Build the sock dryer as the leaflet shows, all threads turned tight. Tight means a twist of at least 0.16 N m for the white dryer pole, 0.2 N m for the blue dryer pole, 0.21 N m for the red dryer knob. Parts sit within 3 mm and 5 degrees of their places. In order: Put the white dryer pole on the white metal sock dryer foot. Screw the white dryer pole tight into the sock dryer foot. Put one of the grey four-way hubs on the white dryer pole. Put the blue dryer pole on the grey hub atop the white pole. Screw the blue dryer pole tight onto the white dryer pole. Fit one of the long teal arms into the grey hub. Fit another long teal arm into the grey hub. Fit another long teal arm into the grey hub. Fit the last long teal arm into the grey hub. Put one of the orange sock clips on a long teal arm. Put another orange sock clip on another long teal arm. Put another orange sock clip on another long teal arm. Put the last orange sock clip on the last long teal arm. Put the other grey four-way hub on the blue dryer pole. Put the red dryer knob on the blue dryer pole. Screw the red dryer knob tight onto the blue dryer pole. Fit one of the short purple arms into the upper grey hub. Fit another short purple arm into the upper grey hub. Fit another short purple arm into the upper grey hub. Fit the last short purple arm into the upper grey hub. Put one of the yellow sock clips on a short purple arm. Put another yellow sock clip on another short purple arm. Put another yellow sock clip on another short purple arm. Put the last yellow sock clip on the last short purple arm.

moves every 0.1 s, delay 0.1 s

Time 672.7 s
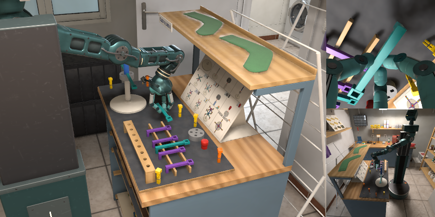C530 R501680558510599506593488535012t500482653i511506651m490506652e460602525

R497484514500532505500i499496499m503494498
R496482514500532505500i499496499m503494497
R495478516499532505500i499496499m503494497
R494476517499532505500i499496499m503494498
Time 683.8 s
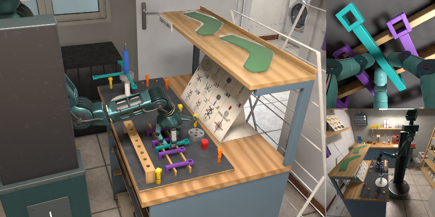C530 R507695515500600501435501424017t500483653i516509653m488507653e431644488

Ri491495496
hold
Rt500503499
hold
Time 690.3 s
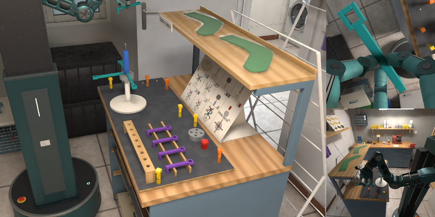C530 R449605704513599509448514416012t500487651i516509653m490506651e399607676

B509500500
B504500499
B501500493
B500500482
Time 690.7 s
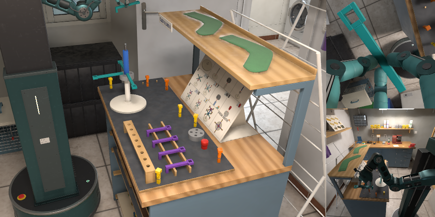C530 R448605707513599509448514416012t500487651i516509653m490506651e399607678

B499500469
R501500499 B500500458
B500500449
B500500440
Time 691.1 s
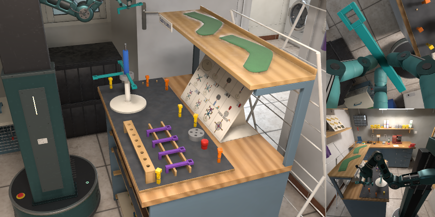C530 R453605697514599508441515420012t500487651i516509653m490506651e401607672

R500500499 B500500433
B500500427
B500500423
B500500420
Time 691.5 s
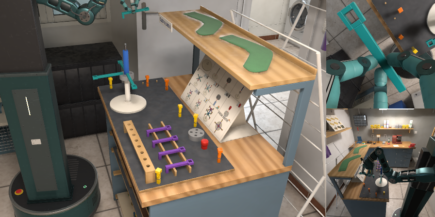C530 R462605673515599505427515433012t500487651i516509653m490506651e406607658

B500500419
R499500500500501500500 B500500420
B500500423
B500500426
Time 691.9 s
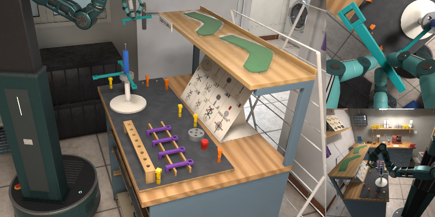C530 R466605641516599502413515452012t500487651i516509653m490506651e409607641

B500500433
B500500441
R500499501 B500500449
B500500459
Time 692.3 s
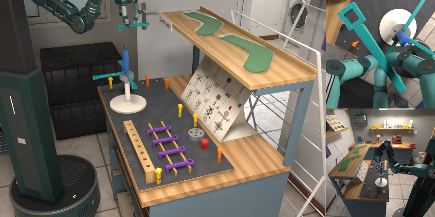C530 R463605612516599498405515473012t500487651i516509653m490506651e407607623

B500500470
R500500501 B500500481
R500500502500499500500
hold
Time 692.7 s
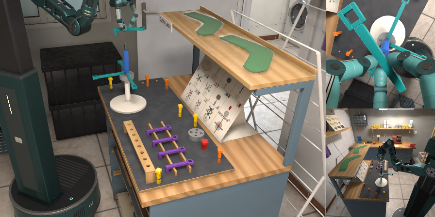C530 R461605602515599497403515481012t500487651i516509653m490506651e405607618

hold
hold
hold
hold
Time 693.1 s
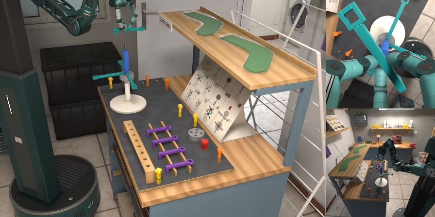C530 R461605602515599497403515480012t500487651i516509653m490506651e406607618

R504505498500496503500
R509510497501492506500
R512513497501488508500
R514515496500486509500
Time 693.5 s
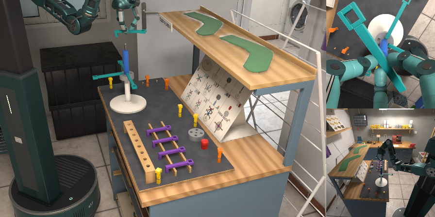C530 R463609601508600499405507470012t500487651i516509653m490506651e407604618

R516518496499484508500
R518521497499483505500
R522526500499482502500
R525531504499482499500
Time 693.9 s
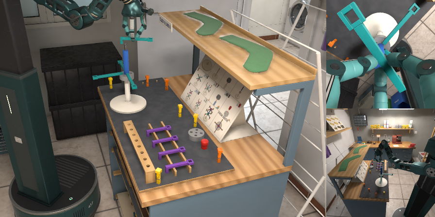C530 R470617600499600499413499450012t500487651i516509653m490506651e409600618

R525536511499484497500
R521541518499486496500
R511543524498489497500
R500542526497493498500
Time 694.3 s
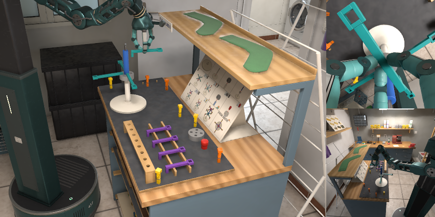C530 R480635607503600497428500431012t500487651i516509653m490506651e411604623

R492536523496495499500
R487530516496496499500
R489526509497498499500
R493523504498499500500
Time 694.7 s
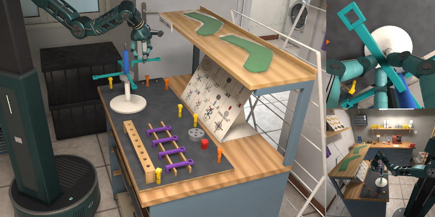C530 R476647614505600492432498427012t500487651i516509653m490506651e406614629

R497513501
R499504500
hold
hold
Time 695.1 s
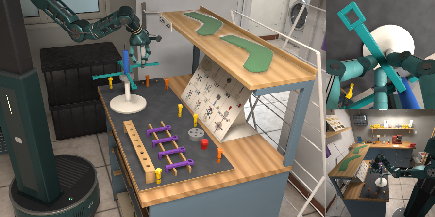C530 R475652614505599491432497427012t500487651i516509653m490506651e404619631

R500502501
R500505501500499501500
R500505501
R501504500
R500504500
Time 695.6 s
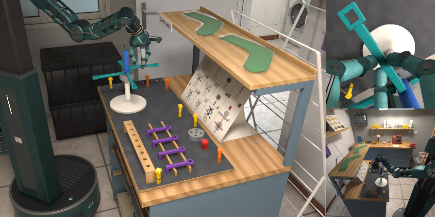C530 R475654615504600491433496426012t500487651i516509653m490506651e404619631

R500504500
R500504500
R500504500
hold
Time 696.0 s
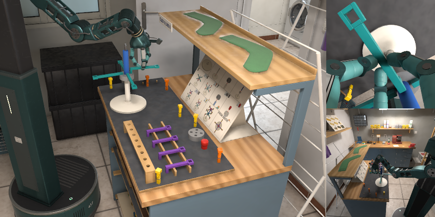C530 R475655615504600491433496426012t500487651i516509653m490506651e404619631

hold
hold
R499501500500500499500
R499502500
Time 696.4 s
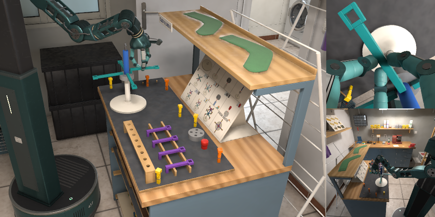C530 R475656615504600491433497426012t500487651i516509653m490506651e403620631

R499503500501500498500
R499502500501500498500
R499503500
R500504500
